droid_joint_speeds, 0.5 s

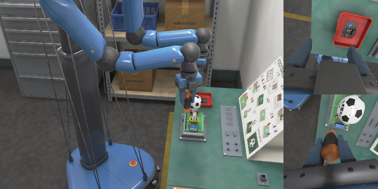R joints -38 28 75 0 -103 69, 489 109 209, 0 0 -100, 51 86 0, 33. L joints 36 -5 103 0 -98 0, 341 408 116, 0 0 -100, 59 -81 0, 84. Torso joints 832. Base. Camera 1123 -776 1045, -57 56 -60, 72 70 -3

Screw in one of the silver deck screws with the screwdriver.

[0.00, 0.01, -0.02, 0.00, 0.00, -2.26, 1.00, 0.00, 0.00, 0.00, 0.00, 0.00, 0.00, 0.11, 0.000, 0.000, 0.000, 0.000]
